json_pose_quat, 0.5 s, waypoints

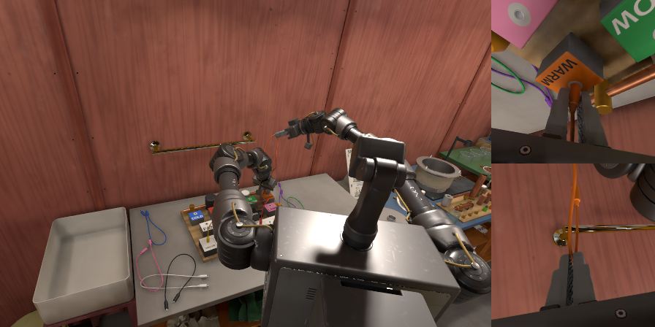R 735 180 407, 39 75 -54, -89 45 -1, 3. L 743 197 79, 42 -19 -89, 41 91 0, 12. Camera -417 213 922, 86 8 -51, 13 -99 7
{"right": {"position": [0.735, 0.180, 0.407], "rotation": [0.413, -0.460, 0.746, 0.247], "gripper": 0.003}, "left": {"position": [0.743, 0.197, 0.079], "rotation": [0.232, 0.205, 0.950, -0.048], "gripper": 0.012}}

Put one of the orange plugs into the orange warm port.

{"right": {"position": [0.739, 0.181, 0.405], "rotation": [0.412, -0.460, 0.747, 0.248], "gripper": 0.000}, "left": {"position": [0.744, 0.197, 0.074], "rotation": [0.226, 0.205, 0.951, -0.050], "gripper": 0.040}}
